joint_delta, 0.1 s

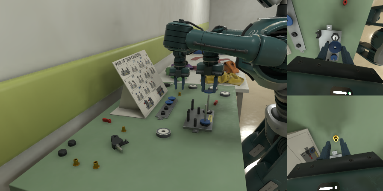R joints 94 53 -109 104 -92 75 -40, 451 -260 901, 0 -1 -100, -100 -1 0, 30. L joints 100 10 -97 122 96 -80 11, 268 -20 977, 0 0 -100, -99 17 0, 40. Torso joints 406. Base. Camera 213 946 1290, 34 -88 -34, -94 -35 -4

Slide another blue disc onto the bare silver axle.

R496500498501496496502500 L496499495500494503501461 B500500500
